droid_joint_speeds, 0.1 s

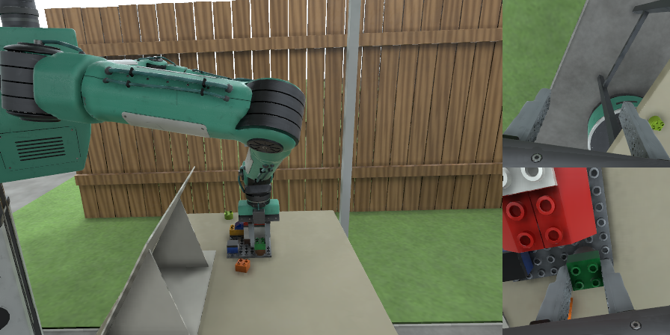R joints 80 41 -117 102 -106 59 9, 525 -211 44, 1 0 -100, 86 -51 1, 31. L joints 92 27 -109 64 100 -75 -161, 743 224 212, 0 0 -100, -28 -96 0, 73. Torso joints 707. Base. Camera 96 -943 521, 47 84 -29, 87 -50 -4

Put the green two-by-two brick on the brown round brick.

[0.00, 0.01, 0.00, 0.02, -0.01, 0.00, 0.02, 0.63, 0.01, 0.01, 0.00, 0.03, -0.01, 0.00, 0.02, 0.34, 0.000, 0.000, 0.000, 0.00]
